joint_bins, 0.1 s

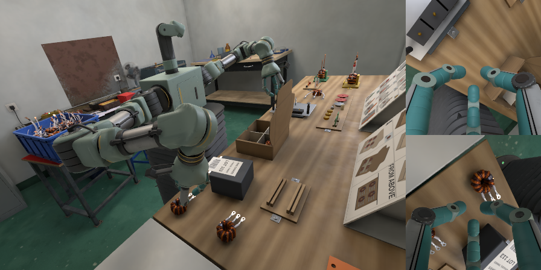R joints 101 72 -92 99 -131 146 43, 362 -438 99, -33 8 -94, -29 94 18, 23, tips 0 -20 147, 17 10 146, -17 10 147. L joints 125 68 -109 124 -106 89 4, 435 288 153, 29 -20 -93, 85 -39 35, 25, tips 0 20 147, 18 -10 146, -18 -10 147. Torso joints 255. Base. Camera 650 -725 472, -52 73 -46, 85 50 -16

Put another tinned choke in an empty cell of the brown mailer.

128 128 128 128 128 128 128 42 128 128 128 128 128 128 128 128 128 128 128 128 128 128 128 128 46 128 128 128 128 128 128 128 128 128 128 128 128 128
